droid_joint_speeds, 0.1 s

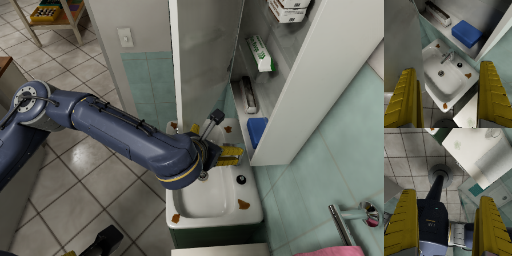R joints 127 28 -71 110 -98 140 -142, 351 -101 1421, 0 0 -100, 6 -100 0, 110. L joints 117 12 -99 82 -145 106 54, 754 41 1329, 71 23 -67, 31 -95 0, 110. Camera 488 -190 1851, 37 48 -79, 79 -61 0

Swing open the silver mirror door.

[0.00, 0.03, 0.00, 0.01, 0.00, 0.00, -0.02, 0.00, 0.09, 0.29, -0.02, 0.41, 0.00, 0.07, 0.06, 0.00]
